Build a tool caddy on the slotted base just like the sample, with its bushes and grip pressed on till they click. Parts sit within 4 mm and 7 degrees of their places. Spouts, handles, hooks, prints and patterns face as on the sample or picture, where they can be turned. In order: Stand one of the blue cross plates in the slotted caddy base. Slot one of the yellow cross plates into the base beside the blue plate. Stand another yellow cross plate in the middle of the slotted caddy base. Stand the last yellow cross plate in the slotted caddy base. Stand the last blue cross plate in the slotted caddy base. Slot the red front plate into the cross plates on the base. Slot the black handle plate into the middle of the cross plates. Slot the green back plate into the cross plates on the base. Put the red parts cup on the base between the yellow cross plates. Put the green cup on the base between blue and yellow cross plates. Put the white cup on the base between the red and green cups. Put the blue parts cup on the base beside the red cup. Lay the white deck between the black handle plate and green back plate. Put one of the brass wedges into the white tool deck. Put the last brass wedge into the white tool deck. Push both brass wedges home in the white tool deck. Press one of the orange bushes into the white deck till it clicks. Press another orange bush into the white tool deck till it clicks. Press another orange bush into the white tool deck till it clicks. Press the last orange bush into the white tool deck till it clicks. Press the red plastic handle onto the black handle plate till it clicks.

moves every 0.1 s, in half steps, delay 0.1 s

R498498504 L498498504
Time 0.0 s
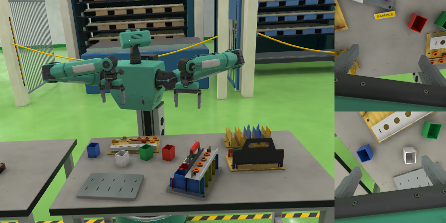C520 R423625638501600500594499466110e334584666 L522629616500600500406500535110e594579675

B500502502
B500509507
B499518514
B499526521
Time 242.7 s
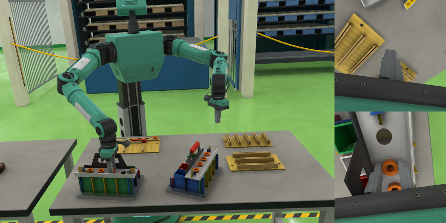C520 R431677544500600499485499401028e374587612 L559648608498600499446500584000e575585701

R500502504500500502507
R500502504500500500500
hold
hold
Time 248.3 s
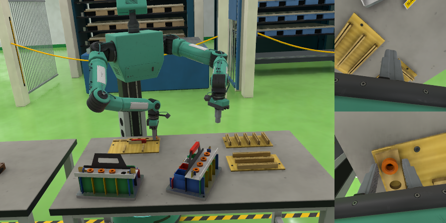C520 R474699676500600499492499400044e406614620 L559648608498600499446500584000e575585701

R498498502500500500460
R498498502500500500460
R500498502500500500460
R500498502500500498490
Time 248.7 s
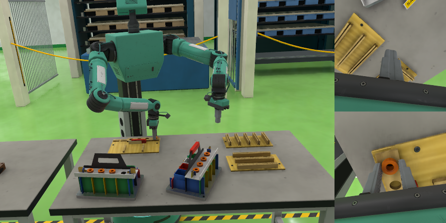C520 R474698676500600500492500400029e406614620 L559648608498600499446500584000e575585701

R500498502500500498490
R498498502500500500490
hold
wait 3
R500478500
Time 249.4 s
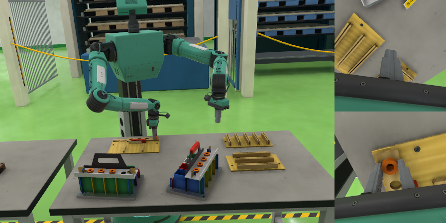C520 R474698676500600500492500400028e405614620 L559648608498600499446500584000e575585701

R498454498
R493440487
R489436469
R486434444500502500500
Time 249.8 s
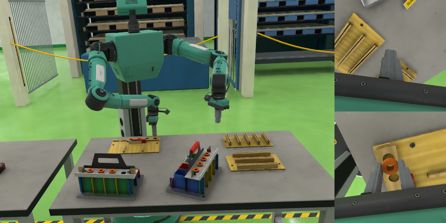C520 R473688674501600500492500400028e403607617 L559648608498600499446500584000e575585701

R480434425e449432470
R477438415
R478442409
R478446407500502500500
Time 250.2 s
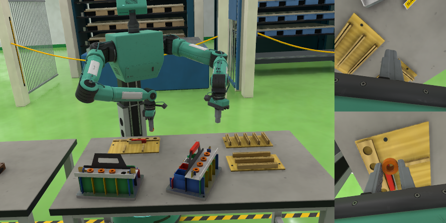C520 R469674656501600500491500400028e389593611 L559649608498600499446500584000e575585701

R476450409
R476454407
R477456403500502502500
R479458403
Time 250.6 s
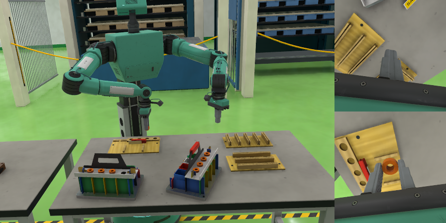C520 R464663635501600500490500401028e376583610 L559648608498600499446500584000e575585701

R479462403e464464502
R477464403e472468503
R477464403500502500500e475474503
R477466401
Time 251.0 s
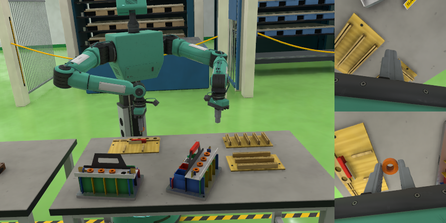C520 R459655612500600500489500401028e368575611 L559648608498600499446500584000e575585701

R477470399
R477474399498502500500
R477478399
R477480399
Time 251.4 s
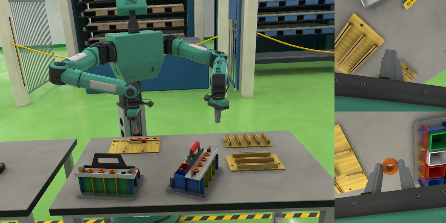C520 R454649589500600500487500401028e365573612 L559648608498600499446500584000e575585701

R477484399500502500500
R477492397
R477500397
R477514399e548508489
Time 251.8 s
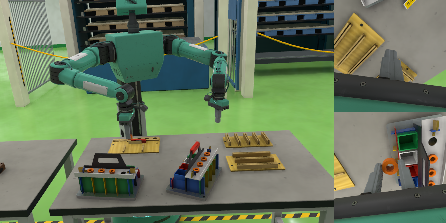C520 R449647565501600501487501401028e369573611 L559648608498600499446500584000e575585701

R479528405498502500500
R482548424
R488564444
R493574469
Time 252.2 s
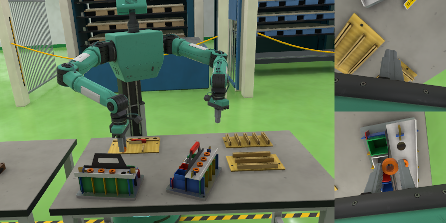C520 R444655546501600501486501401028e380578609 L559649608498600499446500584000e575584701

R499576490
R500560500
R500538504
R501518506
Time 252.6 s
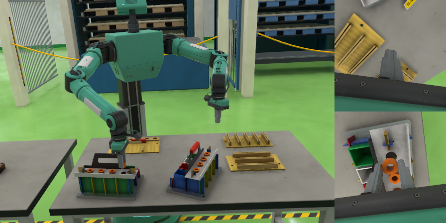C520 R444670542500600500486500401028e384585610 L559648608498600499446500584000e575584701

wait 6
R502496504
hold
hold
R500496504
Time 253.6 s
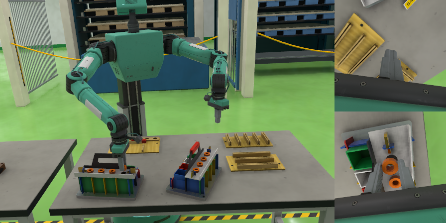C520 R444671542500600500486500401028e385586610 L559648608498600499446500584000e575584701

R500500502
R498510500498502500500
R498516500
R500516502
R502514504
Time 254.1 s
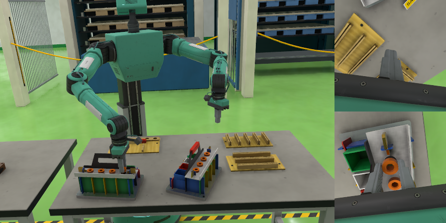C520 R444674542501600499485499401028e386588610 L559648608498600499446500584000e575584701

R500514504
R497516506
R497524508
R497532508
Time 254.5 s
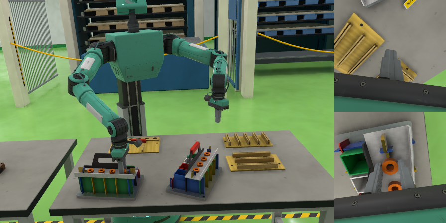C520 R444676542501600498485499401028e386589610 L559648608498600499446500584000e575584701

R495538509
R495538509
R495540509
R495534507
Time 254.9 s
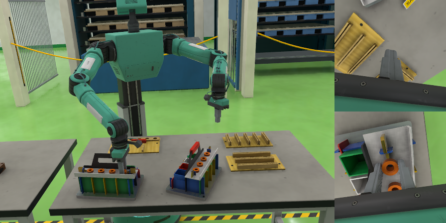C520 R444677542501600498484499401028e388590611 L559648609498600499447500584000e575584701

R495522507
R497514506
R499504506
R497500506
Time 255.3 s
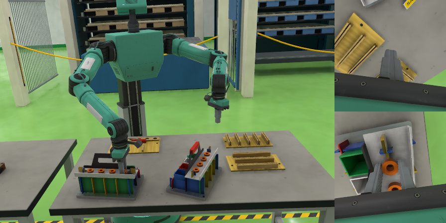C520 R444677542501600499485499401028e387589610 L559649608498600499446500584000e575584701

hold
hold
hold
hold
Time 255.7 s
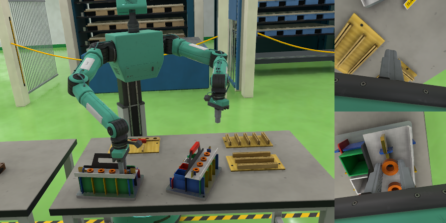C520 R444677542501600499485499401028e386589610 L559648608498600499446500584000e575584701

R500492504
R500486504
R500486504
hold
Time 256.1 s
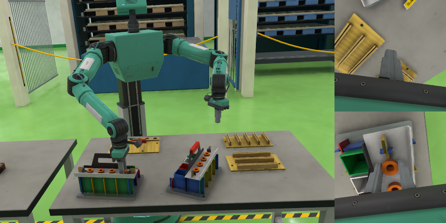C520 R443677542501600499485499401028e386589610 L559649608498600499446500584000e575584701

hold
R502496504
R502502504500500500510
R502502504500500500506
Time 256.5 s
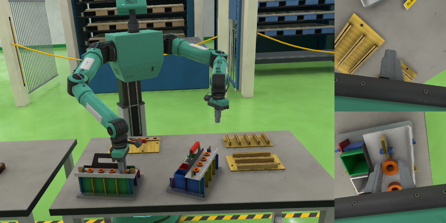C520 R444677542501600499485499401031e386589610 L559648608498600499446500584000e575584701

R500500504
hold
hold
hold
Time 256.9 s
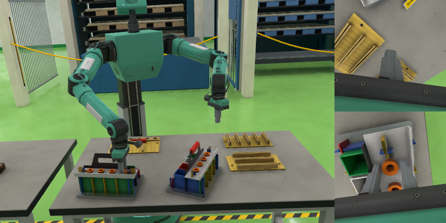C520 R444677542501600499485499401034e386589610 L559648608498600499446500584000e575584701

R500478504
R500452504
R500422504
R499406506
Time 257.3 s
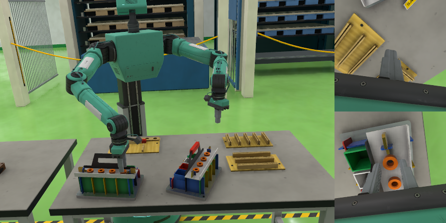C520 R444665542501600499485499401034e383584610 L559648608498600499446500584000e575584701

R499412510
R500432518
R501452542
R502468569500498500500e461476504
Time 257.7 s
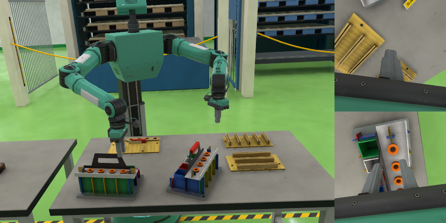C520 R444652548501600499485499401034e375577610 L559649608498600499446500584000e575584701

R502486593
R504500607500498500500
R506512611
R505520611502496500497
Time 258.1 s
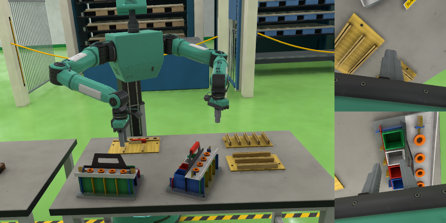C520 R445652568501600498486499401034e364574613 L559648608498600499446500584000e575584701

R506524607
R506528607500498502500
R506530607
R506530607500498500500e494512503
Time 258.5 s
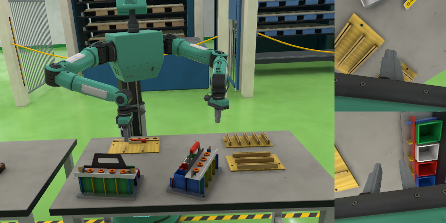C520 R446658591500600498488498401031e358576615 L559648608498600499446500584000e575584701

R504532607e498512502
R504534605502498500500e504520500
R506536603502496500500e510526499
R506536603e514526498
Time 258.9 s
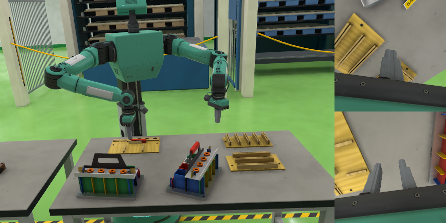C520 R447667617501600499491499400031e358580615 L559648608498600499446500584000e575585701

R504536603500498500500e521526496
R504538603500498500500
R505538601500498500500
R506538603500498500500
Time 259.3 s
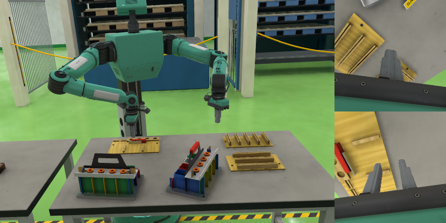C520 R448675637501600499492499400031e363588615 L559648608498600499446500584000e575585701

R504540603500498500500
R505540599500498500500
R506536589500498500500
R503530577500498500500e542542507
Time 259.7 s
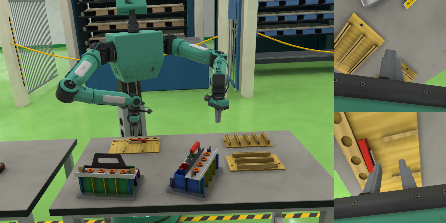C520 R449684659500600499493499400031e372600616 L559648608498600499446500584000e575585701

R502522557
R502514538
R500508520
R499502508500498500500
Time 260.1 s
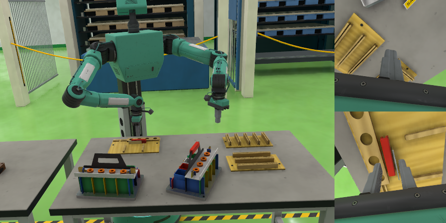C520 R450688668500600499494499400031e377605617 L559648608498600499446500584000e575585701

hold
hold
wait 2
R500498500
R498500500
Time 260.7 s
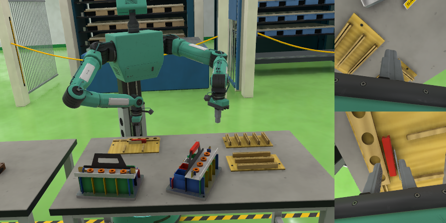C520 R450688667501600499495499400031e377605617 L559648608498600499446500584000e575585701

R498500500
hold
hold
hold
R514506504
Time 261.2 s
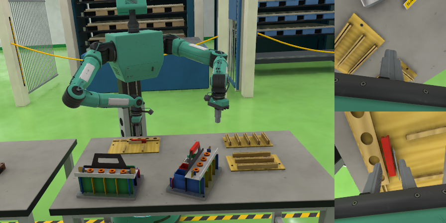C520 R449688667501600499495499400031e376605617 L559648608498600499446500584000e575585701

R528514503
R532518502502500500500
R532520504
R520524502
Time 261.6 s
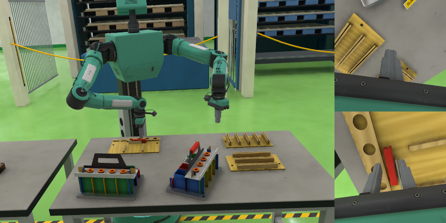C520 R456692667500600500495500400031e383608618 L559649608498600499446500584000e575585701

R508526503
R502522502
R500518502
R498510502
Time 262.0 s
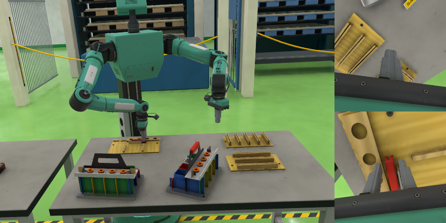C520 R457697667500600500495500400031e384611619 L559648608498600499446500584000e575584701

hold
R500500502
R500500502500500500469
hold
hold
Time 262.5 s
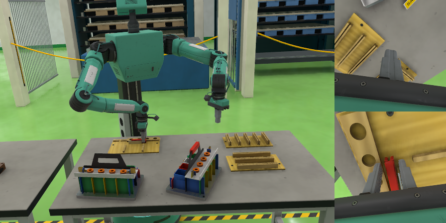C520 R457698667500600500495500400016e384612619 L559648608498600499446500584000e575585701

hold
hold
hold
R500476502e503484490
R500454500e500474486
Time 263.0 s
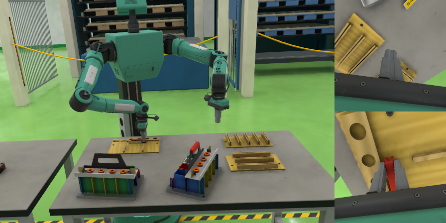C520 R457696667501600500495500400016e384610618 L559649608498600499446500584000e575585701

R495446489e490466485
R491444471e478456483
R488442446500502500500
R482442426
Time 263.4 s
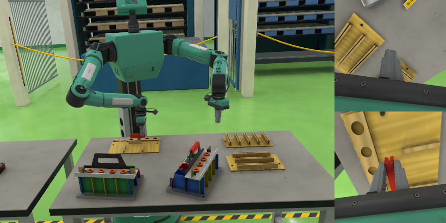C520 R456684660501600500494500400016e379601615 L559648608498600499446500584000e575585701

R480448413500502500500
R480452407500504500500
R478458407
R478462407e456450501
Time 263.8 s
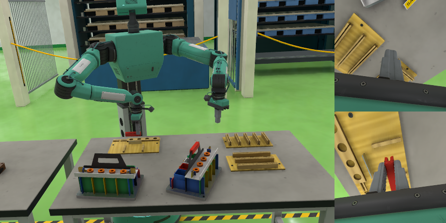C520 R451673640501600500492500400016e366589614 L559648608498600499446500584000e575585701

R479462403500502502500
R481464403500504502500
R479466403498504500500
R479468403
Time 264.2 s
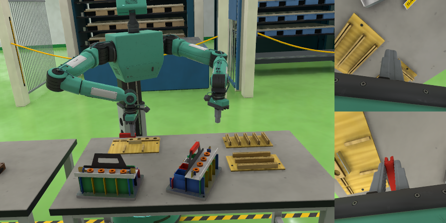C520 R446666617500600500490500401016e358581615 L559649608498600499446500584000e575585701

R479470403500502500500
R479470403500502500500
R479472403498502500500
R479472401498504500500e509484495
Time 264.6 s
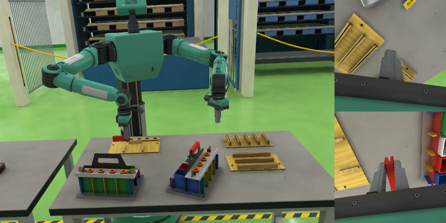C520 R441659592501600500488500401016e354577617 L559648608498600499446500584000e575585701

R479472401e515482492
R481474403498502502500
R481476403498502502500
R481478403498502500500
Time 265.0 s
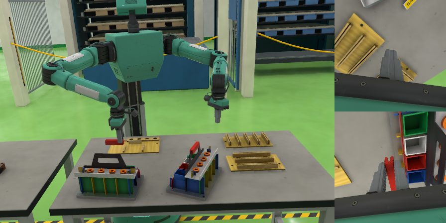C520 R437654572500600500486500401016e357574615 L559648608498600499446500584000e575585701

R482482411498502500500
R484486426498502500500
R488494448
R493500469
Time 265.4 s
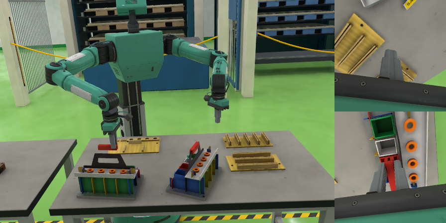C520 R433652554501600499485499401016e361574613 L559648608498600499446500584000e575585701

R498500486
R500498498500502500500
hold
hold
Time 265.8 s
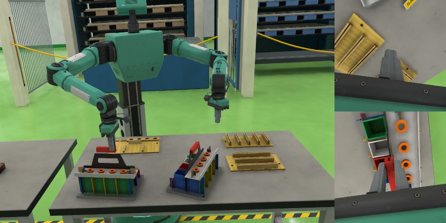C520 R433652553501600499484499401016e362574613 L559648608498600499446500584000e575585701

hold
hold
R503496506
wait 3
R502506500
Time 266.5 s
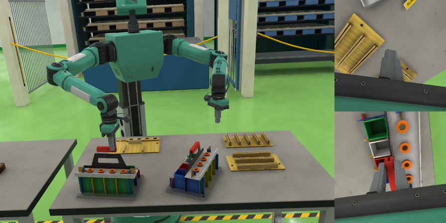C520 R433652553501600499484499401016e363574613 L559648608498600499446500584000e575585701

R502514496
R502518498
R500516500
R500514502
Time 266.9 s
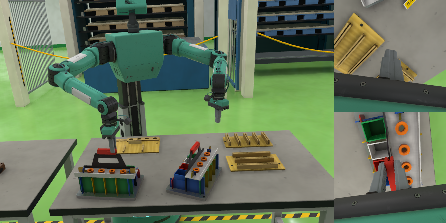C520 R433656552501600499484499401016e364576613 L559648608498600499446500584000e575585701

R500512504500498500510
R500506504500498500508
hold
hold
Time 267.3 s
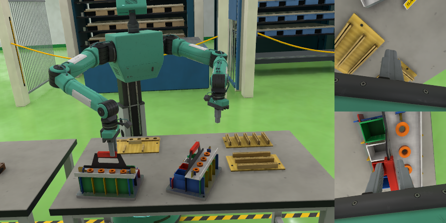C520 R433658552501600499485500401024e365577613 L559648608498600499446500584000e575585701

hold
R491492505
R479486506
R473484507
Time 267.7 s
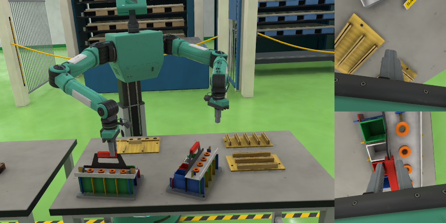C520 R431657552500600499485499401024e362577613 L559649608498600499446500584000e575585701

R475484507
R477484507
R483486506
R489490505
